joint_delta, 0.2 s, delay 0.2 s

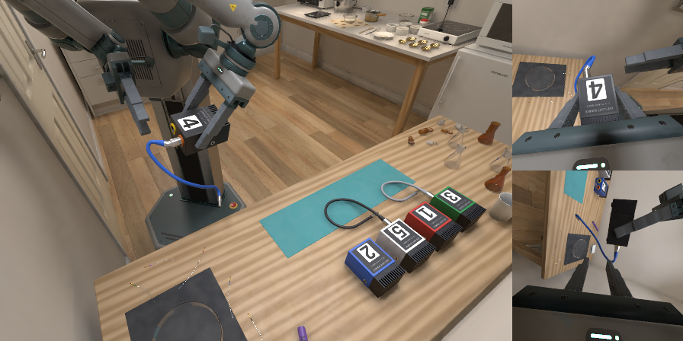R joints 135 -13 -114 138 -150 69 -136, 417 218 333, 64 62 -46, 26 38 89, 42. L joints 134 -8 112 131 69 92 37, 426 350 334, 29 -55 -78, -63 -72 28, 75. Torso joints 720. Camera 889 624 672, -72 -20 -67, -24 97 -4

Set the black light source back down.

R495496496512494515508500 L446570462440610452619490
